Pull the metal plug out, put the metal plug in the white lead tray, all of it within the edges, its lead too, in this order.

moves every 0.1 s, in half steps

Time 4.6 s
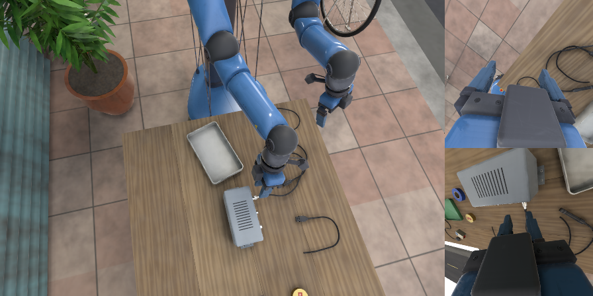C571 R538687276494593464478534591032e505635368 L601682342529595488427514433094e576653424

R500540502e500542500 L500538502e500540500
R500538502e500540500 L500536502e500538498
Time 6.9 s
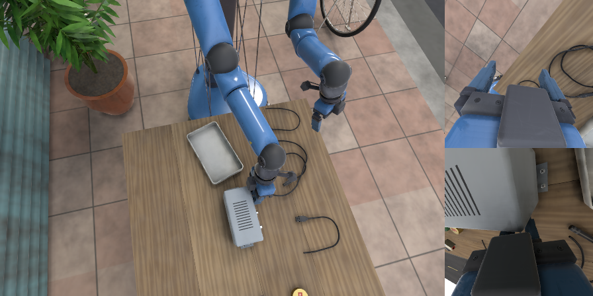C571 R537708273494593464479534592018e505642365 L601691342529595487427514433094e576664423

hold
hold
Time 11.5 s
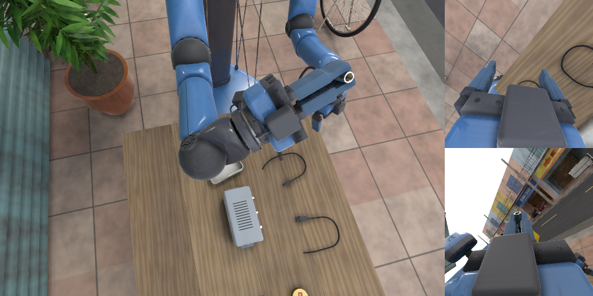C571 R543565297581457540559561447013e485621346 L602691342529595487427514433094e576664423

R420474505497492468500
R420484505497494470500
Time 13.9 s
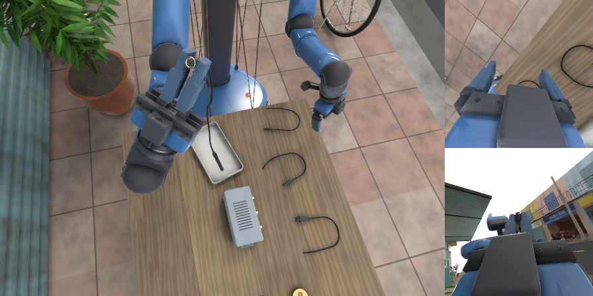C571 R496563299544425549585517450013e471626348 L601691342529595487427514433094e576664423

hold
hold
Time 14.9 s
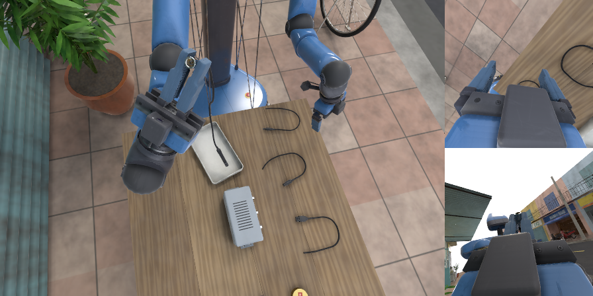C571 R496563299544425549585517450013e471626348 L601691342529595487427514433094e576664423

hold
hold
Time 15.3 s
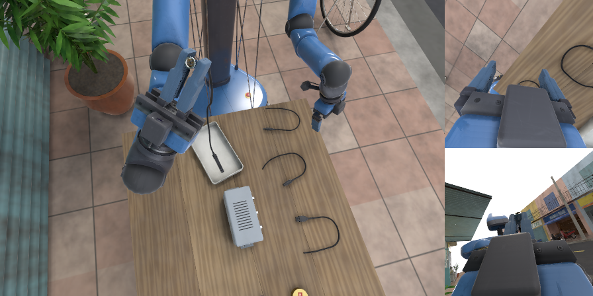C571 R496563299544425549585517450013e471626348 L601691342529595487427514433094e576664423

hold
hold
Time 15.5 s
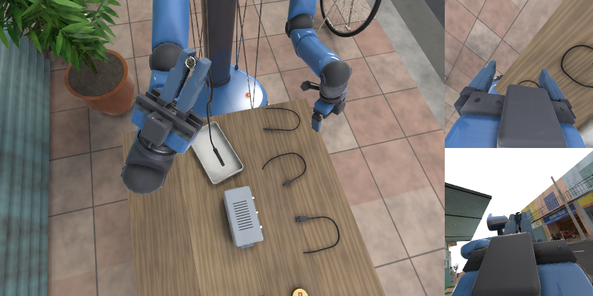C571 R496563299544425549585517450013e471626348 L601691342529595487427514433094e576664423

hold
hold
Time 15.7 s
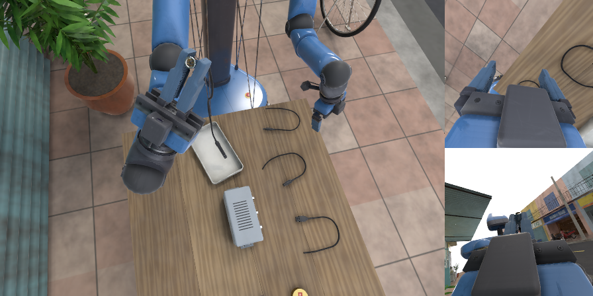C571 R496563299544425549585517450013e471626348 L601691342529595487427514433094e576664423

hold
hold
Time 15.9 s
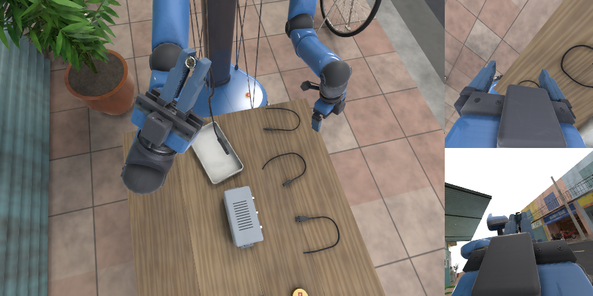C571 R496563299544425549585517450013e471626348 L601691342529595487427514433094e576664423

hold
hold
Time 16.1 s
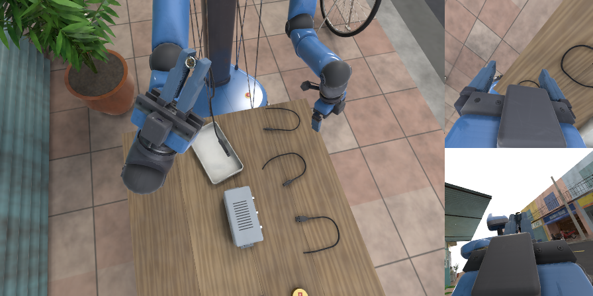C571 R496563299544425549585517450013e471626348 L601691342529595487427514433094e576664423

hold
hold
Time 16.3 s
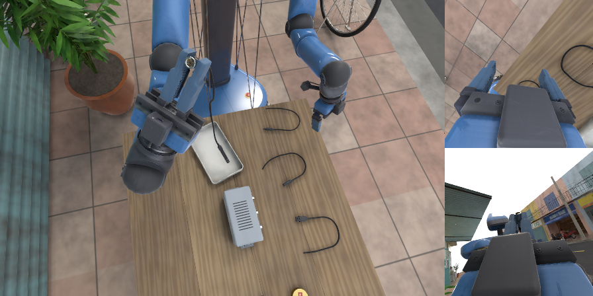C571 R496563299544425549585517450013e471626348 L601691342529595487427514433094e576664423

hold
hold
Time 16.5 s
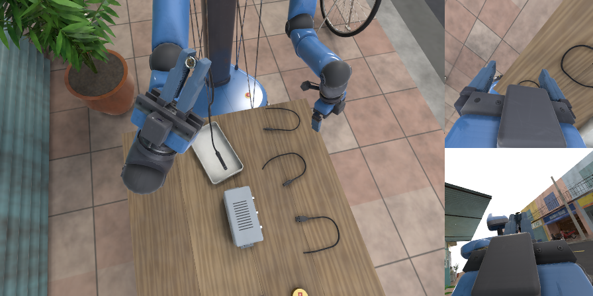C571 R496563299544425549585517450013e471626348 L601691342529595487427514433094e576664423

hold
hold
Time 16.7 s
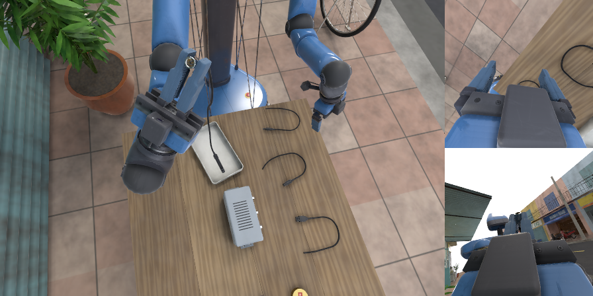C571 R496563299544425549585517450013e471626348 L601691342529595487427514433094e576664423

hold
hold
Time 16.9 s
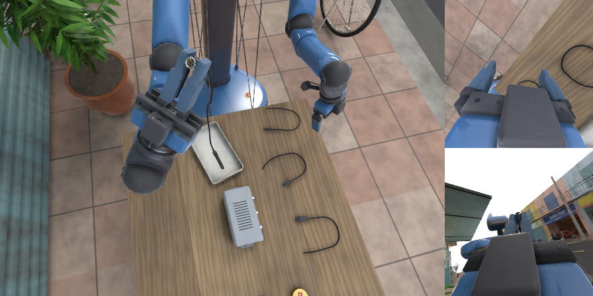C571 R496563299544425549585517450013e471626348 L601691342529595487427514433094e576664423

hold
hold
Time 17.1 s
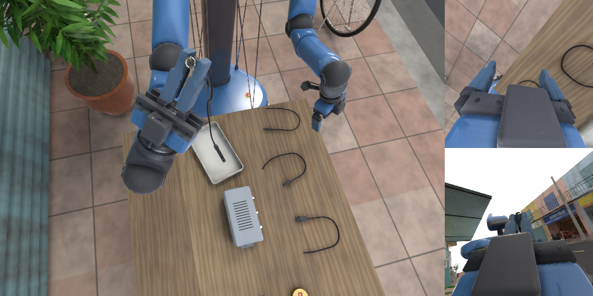C571 R496563299544425549585517450013e471626348 L601691342529595487427514433094e576664423

hold
hold
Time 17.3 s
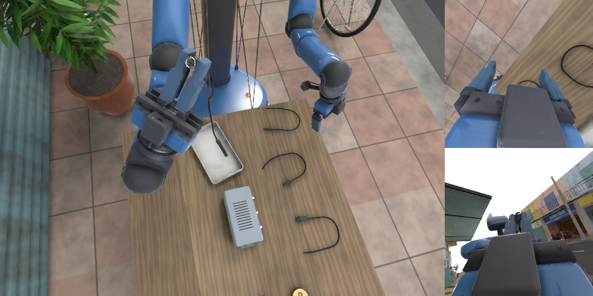C571 R496563299544425549585517450013e471626348 L601691342529595487427514433094e576664423

hold
hold
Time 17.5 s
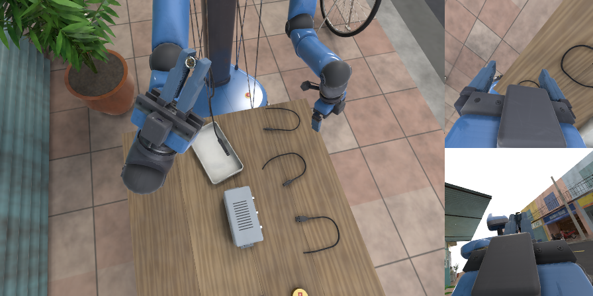C571 R496563299544425549585517450013e471626348 L601691342529595487427514433094e576664423

hold
hold
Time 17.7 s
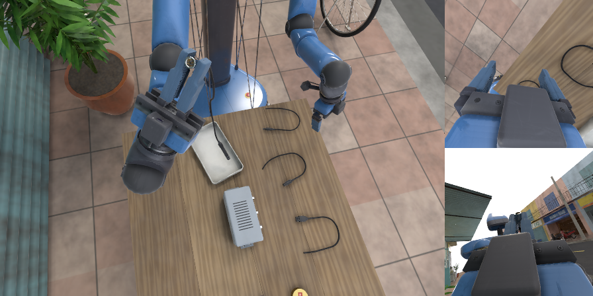C571 R496563299544425549585517450013e471626348 L601691342529595487427514433094e576664423

hold
hold
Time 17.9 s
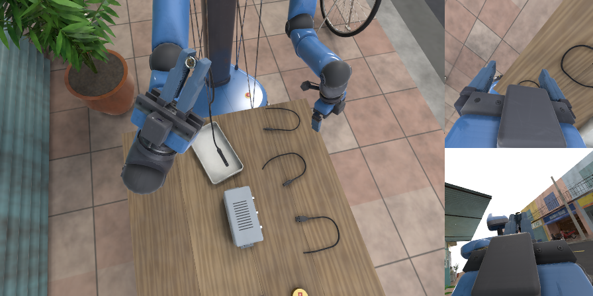C571 R496563299544425549585517450013e471626348 L601691342529595487427514433094e576664423

hold
hold
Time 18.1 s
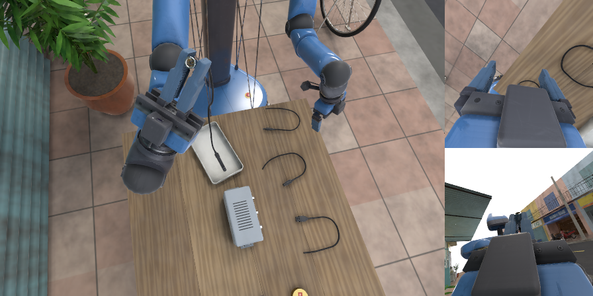C571 R496563299544425549585517450013e471626348 L601691342529595487427514433094e576664423

hold
hold
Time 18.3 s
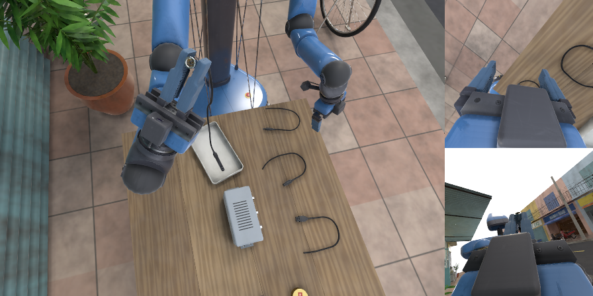C571 R496563299544425549585517450013e471626348 L601691342529595487427514433094e576664423

hold
hold
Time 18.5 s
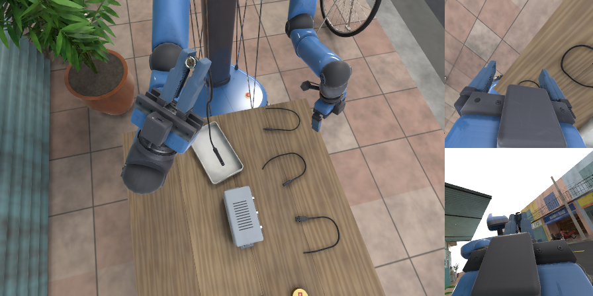C571 R496563299544425549585517450013e471626348 L601691342529595487427514433094e576664423

hold
hold
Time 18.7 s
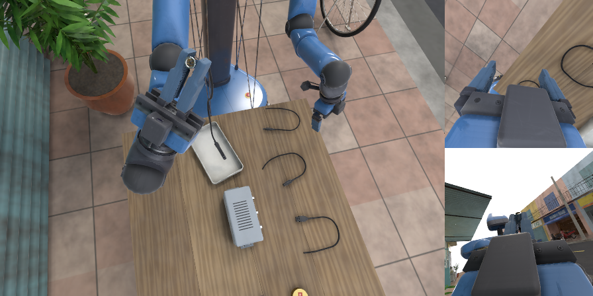C571 R496563299544425549585517450013e471626348 L601691342529595487427514433094e576664423

hold
hold
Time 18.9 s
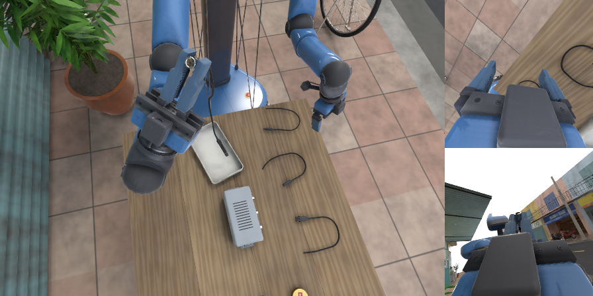C571 R496563299544425549585517450013e471626348 L601691342529595487427514433094e576664423

hold
hold
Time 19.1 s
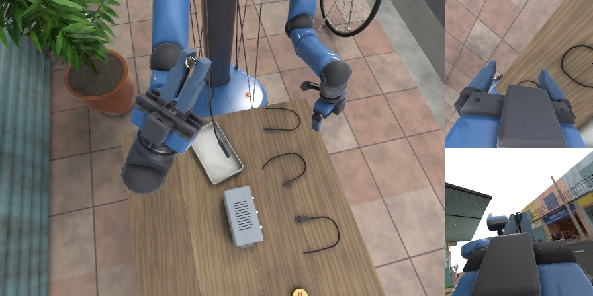C571 R496563299544425549585517450013e471626348 L601691342529595487427514433094e576664423

hold
hold
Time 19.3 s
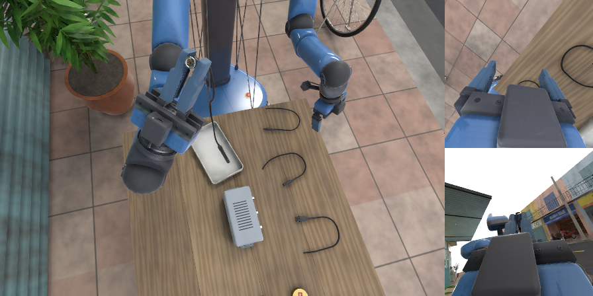C571 R496563299544425549585517450013e471626348 L601691342529595487427514433094e576664423

hold
hold
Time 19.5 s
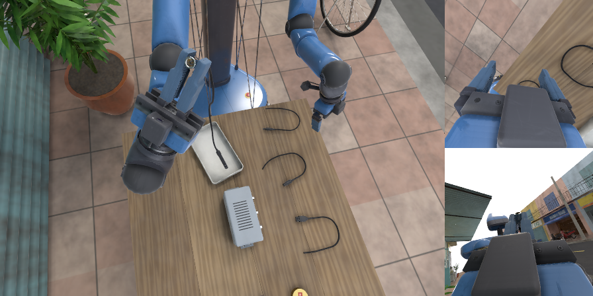C571 R496563299544425549585517450013e471626348 L601691342529595487427514433094e576664423

hold
hold
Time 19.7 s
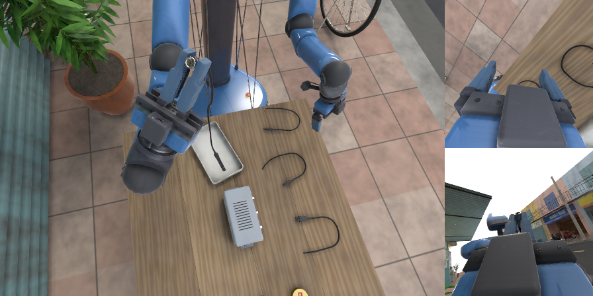C571 R496563299544425549585517450013e471626348 L601691342529595487427514433094e576664423

hold
hold
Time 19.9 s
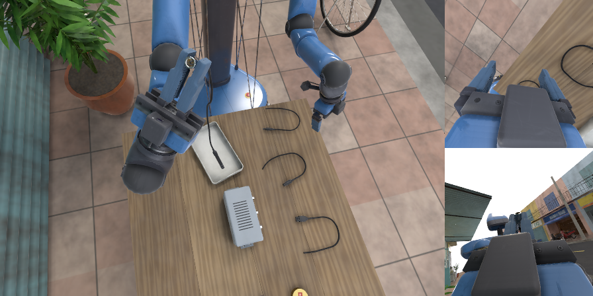C571 R496563299544425549585517450013e471626348 L601691342529595487427514433094e576664423

hold
hold
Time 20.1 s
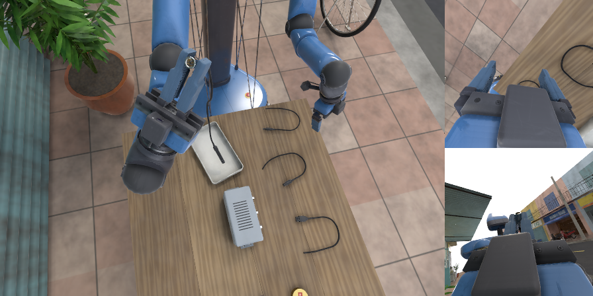C571 R496563299544425549585517450013e471626348 L601691342529595487427514433094e576664423

hold
hold
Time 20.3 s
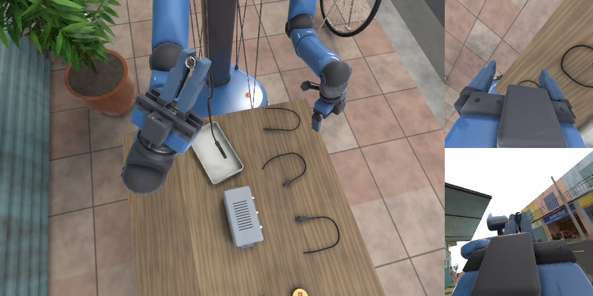C571 R496563299544425549585517450013e471626348 L601691342529595487427514433094e576664423

hold
hold
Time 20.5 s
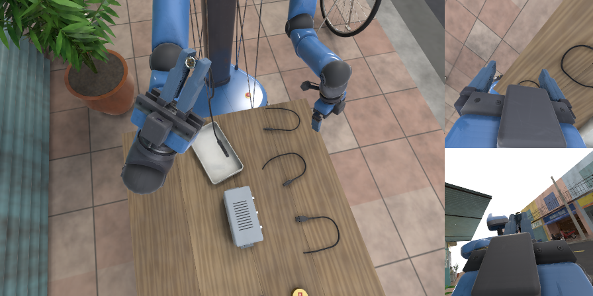C571 R496563299544425549585517450013e471626348 L601691342529595487427514433094e576664423

hold
hold
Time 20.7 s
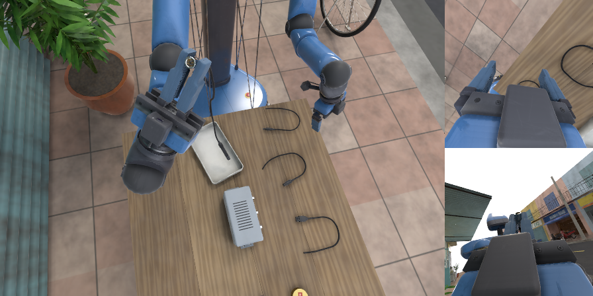C571 R496563299544425549585517450013e471626348 L601691342529595487427514433094e576664423

hold
hold
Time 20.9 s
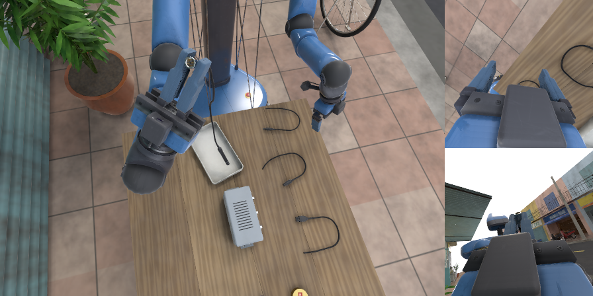C571 R496563299544425549585517450013e471626348 L601691342529595487427514433094e576664423

hold
hold
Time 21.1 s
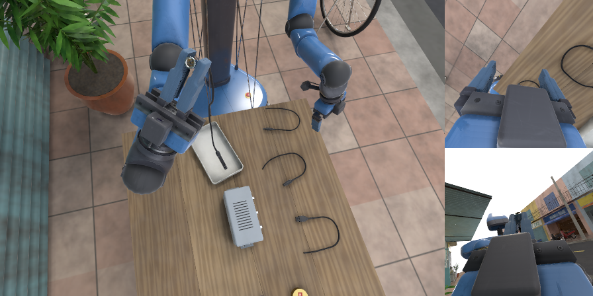C571 R496563299544425549585517450013e471626348 L601691342529595487427514433094e576664423

hold
hold
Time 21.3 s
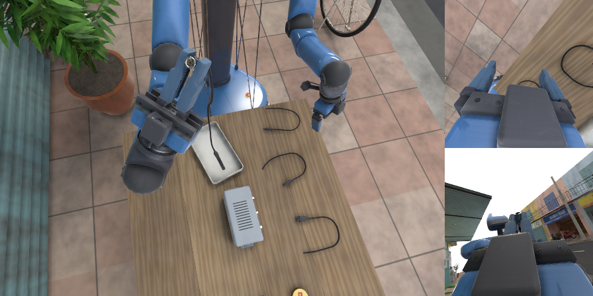C571 R496563299544425549585517450013e471626348 L601691342529595487427514433094e576664423

hold
hold
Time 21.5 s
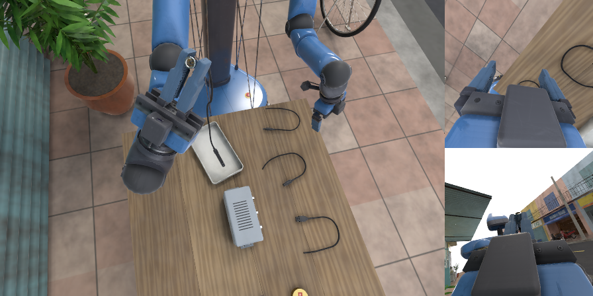C571 R496563299544425549585517450013e471626348 L601691342529595487427514433094e576664423

hold
hold
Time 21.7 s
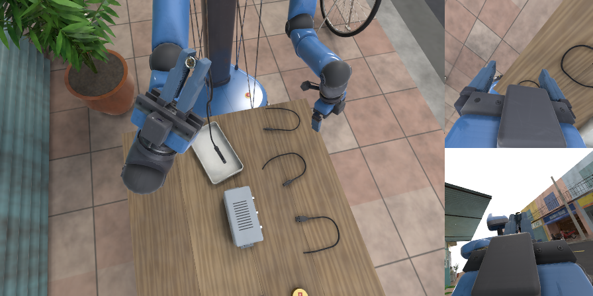C571 R496563299544425549585517450013e471626348 L601691342529595487427514433094e576664423

hold
hold
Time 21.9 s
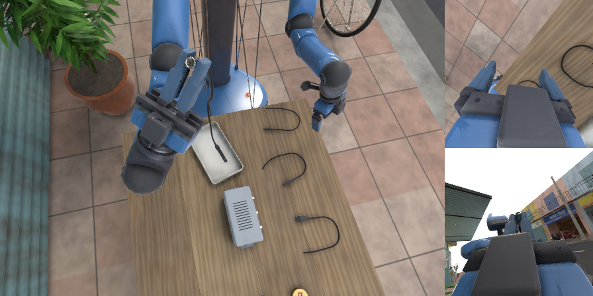C571 R496563299544425549585517450013e471626348 L601691342529595487427514433094e576664423

hold
hold
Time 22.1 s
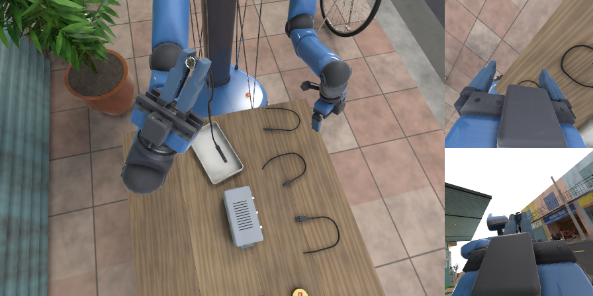C571 R496563299544425549585517450013e471626348 L601691342529595487427514433094e576664423

hold
hold
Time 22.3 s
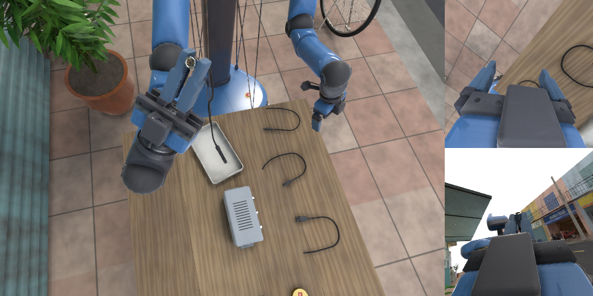C571 R496563299544425549585517450013e471626348 L601691342529595487427514433094e576664423

hold
hold
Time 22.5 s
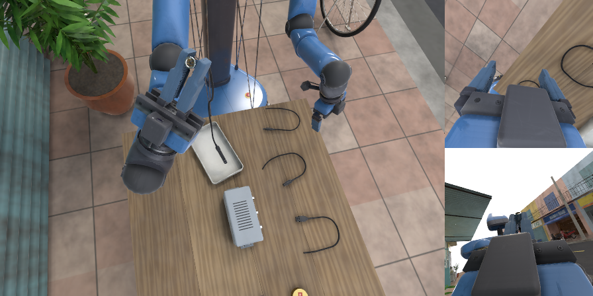C571 R496563299544425549585517450013e471626348 L601691342529595487427514433094e576664423

R500498500
R500498498
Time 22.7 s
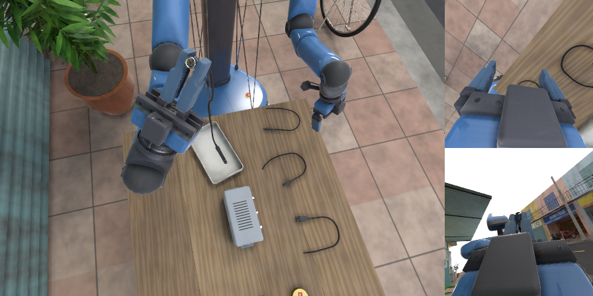C571 R496563299544425549585517450013e471626348 L601691342529595487427514433094e576664423

R502500496
R503500494
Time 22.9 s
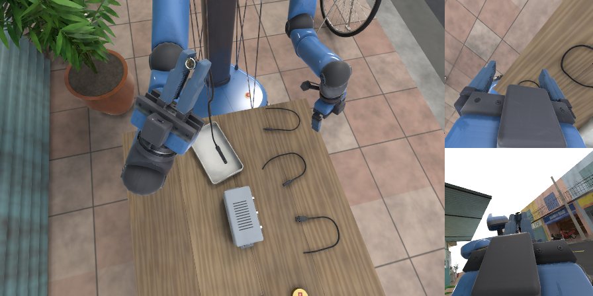C571 R496563299544425549585517450013e471626347 L601691342529595487427514433094e576664423

R503500494500502500500
R501500494
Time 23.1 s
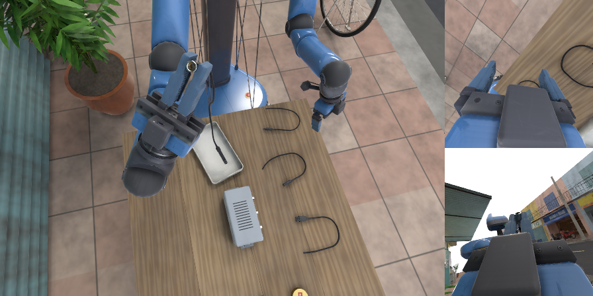C571 R496563298544425549585517449013e471625347 L601691342529595487427514433094e576664423

R501502494502502500500
R501502494
